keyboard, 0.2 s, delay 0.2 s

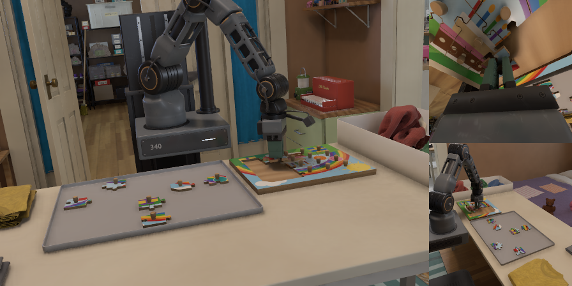R 145 373 1213, 0 100 0, -29 0 -96, 11. Base. Camera 424, -2 26 96, 100 9 0

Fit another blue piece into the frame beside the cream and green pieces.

> d1 f5 x11
